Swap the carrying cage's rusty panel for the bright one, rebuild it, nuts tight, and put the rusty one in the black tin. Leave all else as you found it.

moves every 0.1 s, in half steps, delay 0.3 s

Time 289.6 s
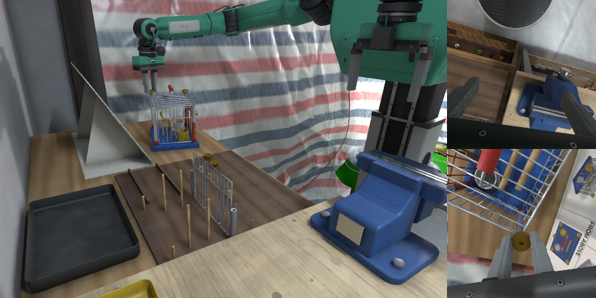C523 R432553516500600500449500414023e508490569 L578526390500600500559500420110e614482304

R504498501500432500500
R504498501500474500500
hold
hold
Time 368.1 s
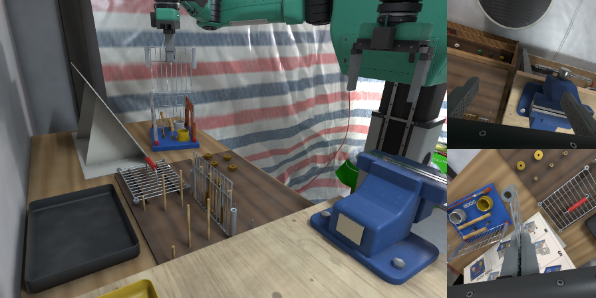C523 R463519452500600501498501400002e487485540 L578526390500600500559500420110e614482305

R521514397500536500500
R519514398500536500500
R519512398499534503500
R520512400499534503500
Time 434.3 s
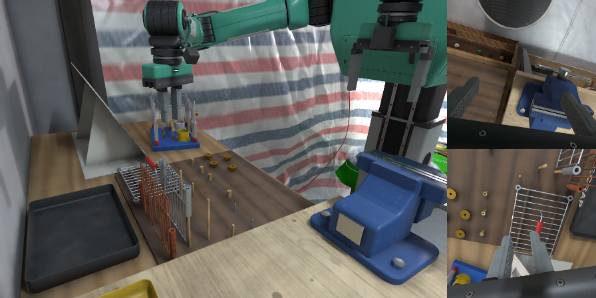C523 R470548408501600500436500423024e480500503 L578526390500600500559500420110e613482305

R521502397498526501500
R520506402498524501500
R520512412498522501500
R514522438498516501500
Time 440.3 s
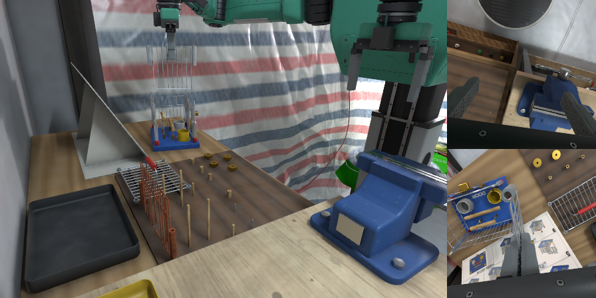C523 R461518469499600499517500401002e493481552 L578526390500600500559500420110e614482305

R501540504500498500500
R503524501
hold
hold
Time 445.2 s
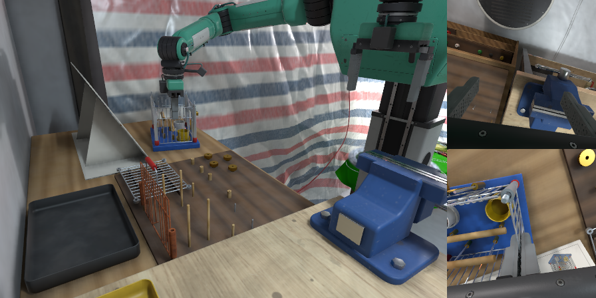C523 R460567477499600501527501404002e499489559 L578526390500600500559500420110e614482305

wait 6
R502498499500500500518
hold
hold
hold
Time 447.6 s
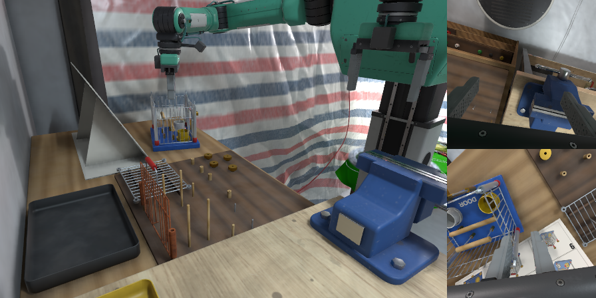C523 R460547465499600501504501400036e495488554 L578526390500600500559500420110e614482305

R496528404500558500500e467526408
R497526406500556500500
R496528404498556501500
R495528406498556501500
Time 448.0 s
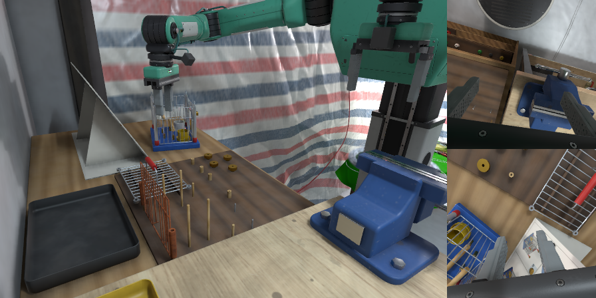C523 R457554445500600500462500408040e486495536 L578526390500600500559500420110e614482305

R495530413500554500500
R496534423500546500500
R497536448499532503500
R499534473499518503500
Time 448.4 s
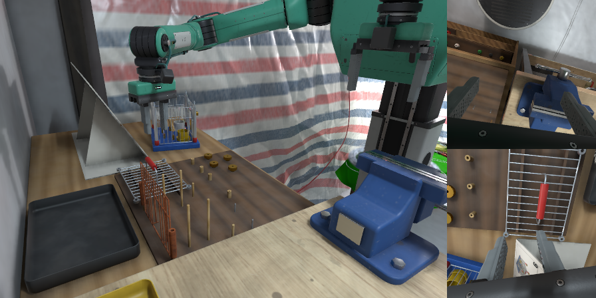C523 R456561424501600500426501432040e482501516 L578526390500600500559500420110e614482305

R501520491
hold
hold
hold
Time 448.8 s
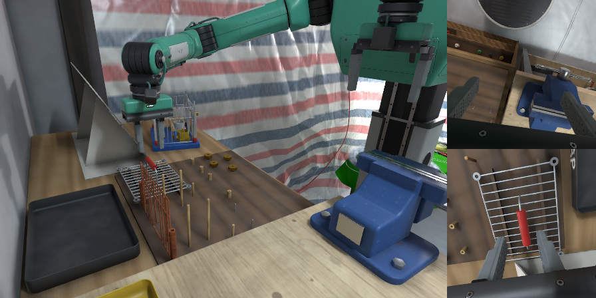C523 R455569413501600500414501449040e482506503 L578526390500600500559500420110e613482305

hold
hold
hold
R501498504
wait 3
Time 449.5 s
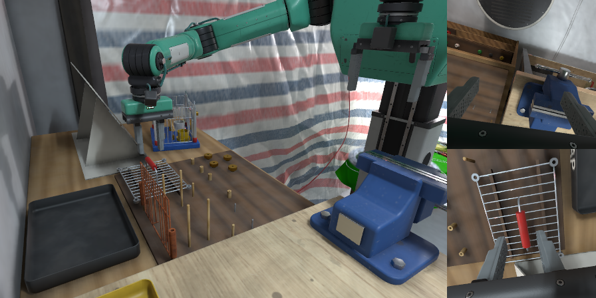C523 R455569413500600500414500449040e482507503 L578526390500600500559500420110e614482305

R502516499
R499536498
R500546500500502500500
R500548500
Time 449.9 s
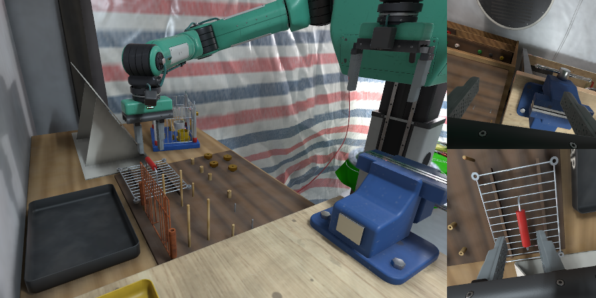C523 R455569414500600500414500449040e482507503 L578526390500600500559500420110e614482305

R500544500
R500534500
R502518499
R502504499
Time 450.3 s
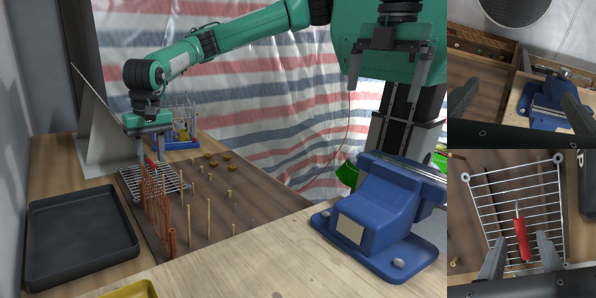C523 R454579414501600500413501450040e483510502 L578526390500600500559500420110e614482305

hold
hold
R503498501501500502468
hold
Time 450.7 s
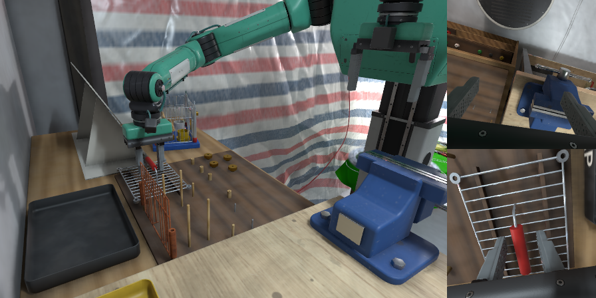C523 R454584413500600500414500450040e484513501 L578526390500600500559500420110e614482305

hold
hold
hold
hold
hold
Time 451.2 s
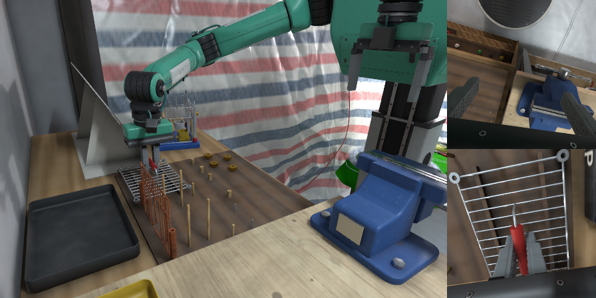C523 R454584414500600500414500450013e484513501 L578526390500600500559500420110e614482305

hold
R502468499
R503438501
R501420502
R505416502
R512414504
R519418512
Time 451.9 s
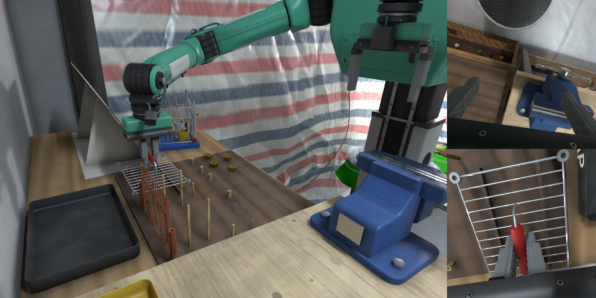C523 R454577413499600500413500450013e483510502 L578526390500600500559500420110e614482305

R533424520
R545430526
R556436533
R558442537
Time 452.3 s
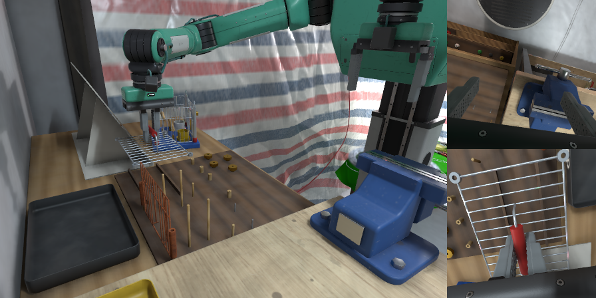C523 R456560415499600500414499450013e481503505 L578526390500600500559500420110e614482305

R549450549499502498500
R535458562501504497500
R517468579501506497500
R503476592500508500500
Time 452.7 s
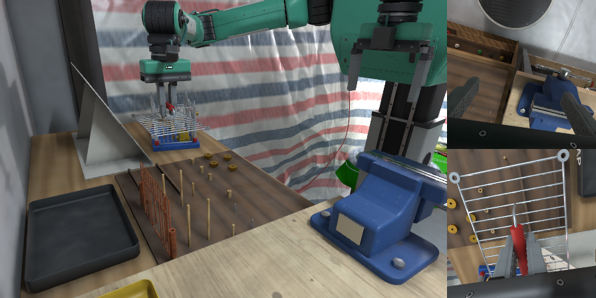C523 R467546421499600500414499450013e481498514 L578526390500600500559500420110e614482305

R488484600500510500500
R481488602502510499500
R475492604502510499500
R472492601500510500500
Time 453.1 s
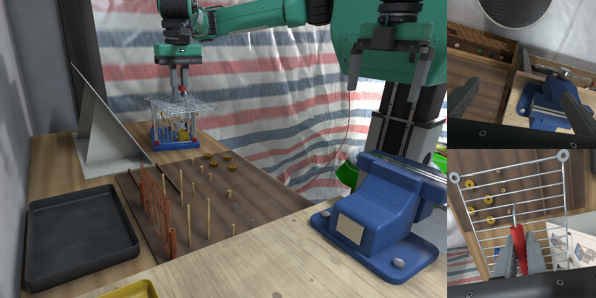C523 R471538438499600500411499454013e484494530 L578526390500600500559500420110e614482305

R472494601500510500500
R472494601500510500500
R470494602502512499500
R471496599503512501500
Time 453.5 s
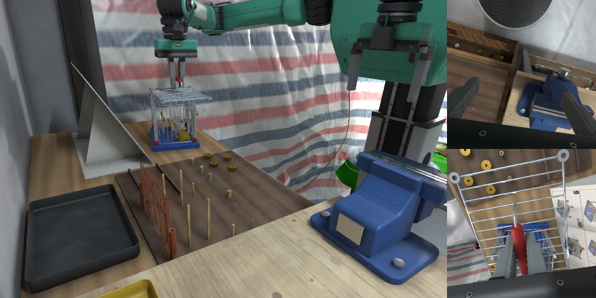C523 R465537460500600500408500460013e492489549 L578526390500600500559500420110e614482305

R473500597501510502500
R477506591500508500500
R483516565500506500500
R491522539501504502500
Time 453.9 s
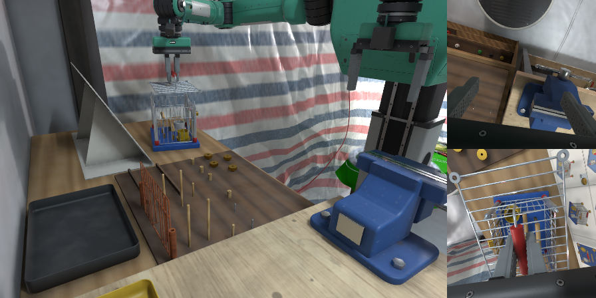C523 R458536483500600500405500468013e503483565 L578526390500600500559500420110e614482305

R497514516503502501500
hold
hold
hold
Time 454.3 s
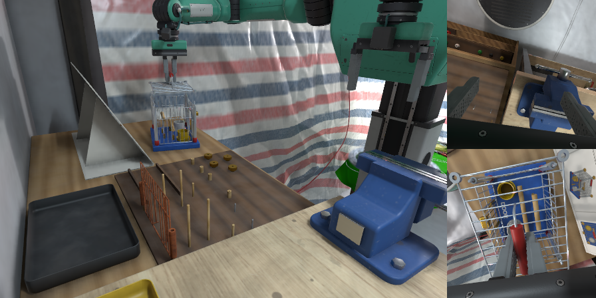C523 R454540497500600500404500473013e510479572 L578526390500600500559500420110e614482305

hold
hold
hold
hold
R504496499
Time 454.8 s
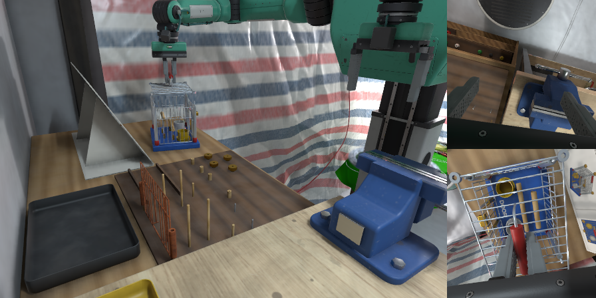C523 R454541498499600501404500473013e510479572 L578526390500600500559500420110e614482305

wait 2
R504498499
R504502499498500501500
R504506499
R504508501
R504508501
R504508501
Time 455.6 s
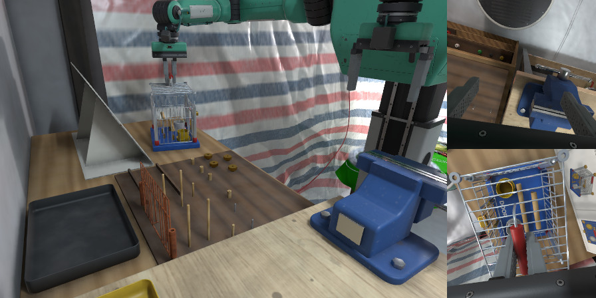C523 R454541498499600501404500473013e510479572 L578526390500600500559500420110e614482305

R504506501
R502506499
R502508499
R504508499
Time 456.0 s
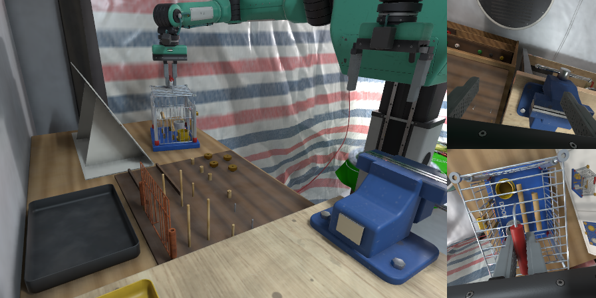C523 R454543498499600500404499473013e510479572 L578526390500600500559500420110e614482305

R504508501498500501500
R504508501
R503506501
R502506499
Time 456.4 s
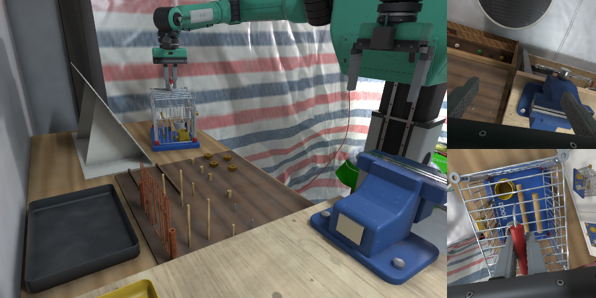C523 R454546498499600500404499473013e510479572 L578526390500600500559500420110e614482305

R504508499
R504510499
R504508499
R504506499
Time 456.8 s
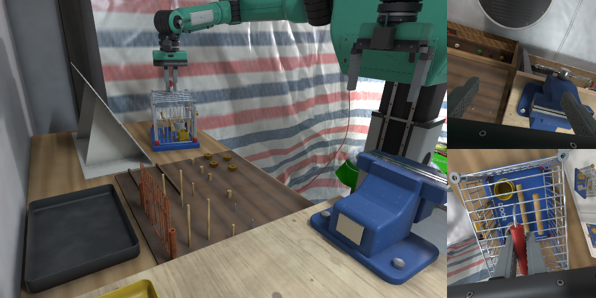C523 R454548498499600500404499473013e510479572 L578526390500600500559500420110e614482305

R504506499
R504508499
R504510499
R504506499
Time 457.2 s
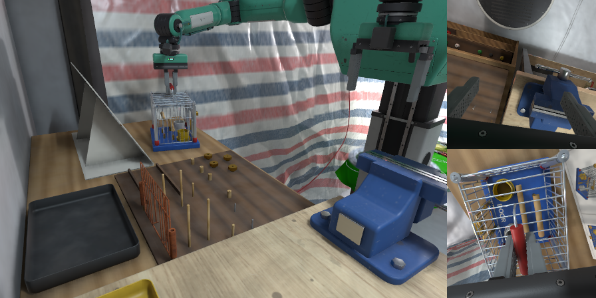C523 R454550498499600500404499473013e510479572 L578526390500600500559500420110e614482305

hold
hold
R502496499
hold
hold
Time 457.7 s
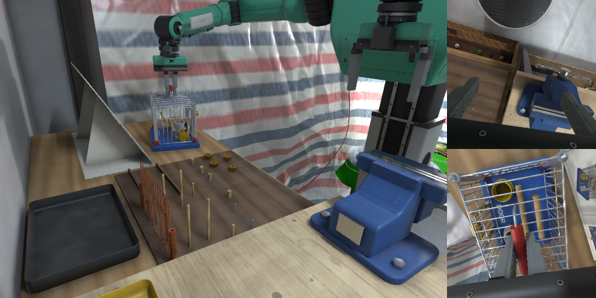C523 R454552498499600500404499473013e510480572 L578526390500600500559500420110e614482304

R504498499
R504498499500500500519
hold
hold
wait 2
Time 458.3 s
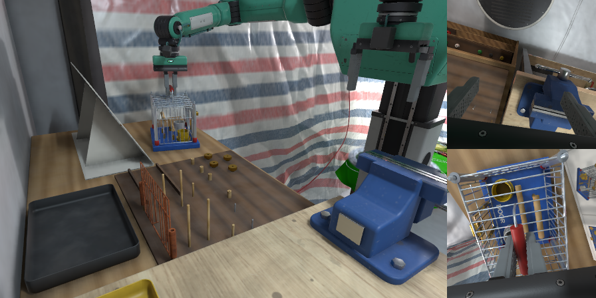C523 R454552498499600500404499473017e510480572 L578526390500600500559500420110e614482305

hold
R504470501500498500500
R506444500500496500500
R509438495500496500500
R513446489500496500500
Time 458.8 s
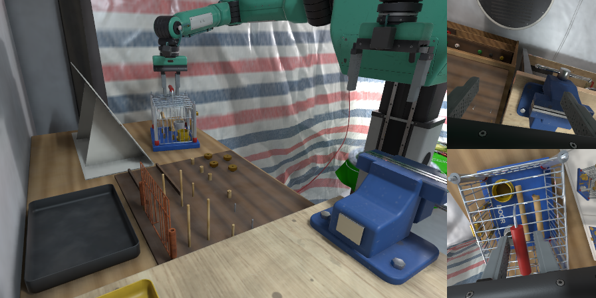C523 R454551498500600500404499473032e510480572 L578526390500600500559500420110e614482305

R523470475500494500500
R538494457500492500505
R551516440500492500500
R560530428500492500500
